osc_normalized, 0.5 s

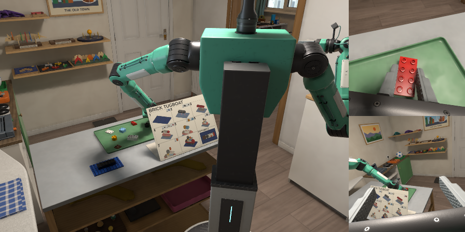R 429 -289 1395, 34 94 -7, 94 -34 -2, 110. L 601 538 833, 71 16 -69, 22 -98 0, 30. Base. Camera -1009 79 1700, 87 16 -46, 18 -98 -1

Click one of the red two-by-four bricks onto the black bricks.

[0.001, 0.003, 0.000, 0.000, 0.000, 0.000, -1.00, -0.141, 0.530, 0.161, -0.012, -0.001, 0.134, 0.63, 0.000, 0.000, 0.000]
